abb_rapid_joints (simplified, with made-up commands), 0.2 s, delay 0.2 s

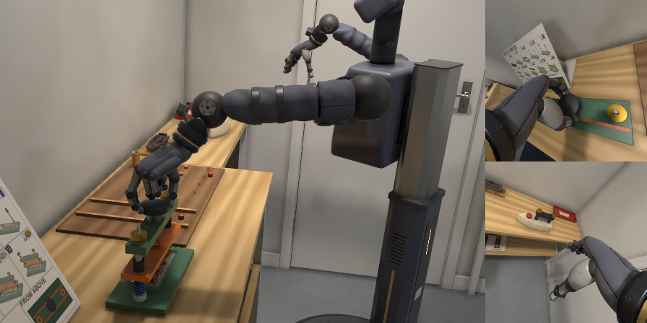R joints 90 66 -62 107 -105 88 -142, 539 -325 279, 0 0 -100, 100 1 0, 96, tips 15 -12 123, 21 106 124, 4 106 125, -13 107 122, -28 104 102. L joints 68 138 -81 99 83 -49 38, 148 756 178, 2 0 -100, -41 -91 -1, 46, tips 16 -16 124, 24 -77 125, 6 -77 125, -10 -43 56, -22 -42 51. Torso joints 673. Base. Camera -587 1397 621, 59 -74 -33, -77 -64 6
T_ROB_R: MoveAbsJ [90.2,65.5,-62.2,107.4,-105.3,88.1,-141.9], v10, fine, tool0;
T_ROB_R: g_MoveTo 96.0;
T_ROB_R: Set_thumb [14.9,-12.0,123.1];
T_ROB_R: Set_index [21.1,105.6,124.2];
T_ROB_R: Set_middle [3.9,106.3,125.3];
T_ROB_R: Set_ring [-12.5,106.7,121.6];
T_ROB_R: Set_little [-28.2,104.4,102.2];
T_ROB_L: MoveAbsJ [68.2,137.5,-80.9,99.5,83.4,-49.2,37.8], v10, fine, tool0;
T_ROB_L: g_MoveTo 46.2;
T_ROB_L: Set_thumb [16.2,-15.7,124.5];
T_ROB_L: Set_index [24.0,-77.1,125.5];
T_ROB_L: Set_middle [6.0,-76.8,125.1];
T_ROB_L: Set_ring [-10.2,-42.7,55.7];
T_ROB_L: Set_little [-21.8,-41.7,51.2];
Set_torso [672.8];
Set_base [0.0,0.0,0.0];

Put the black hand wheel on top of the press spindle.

T_ROB_L: g_MoveTo 51.1;
T_ROB_L: Set_thumb [16.0,-12.6,124.5];
T_ROB_L: Set_index [23.8,-80.2,125.4];
T_ROB_L: Set_middle [6.0,-79.8,125.2];
T_ROB_L: Set_ring [-10.4,-43.0,55.3];
T_ROB_L: Set_little [-21.4,-41.7,51.2];
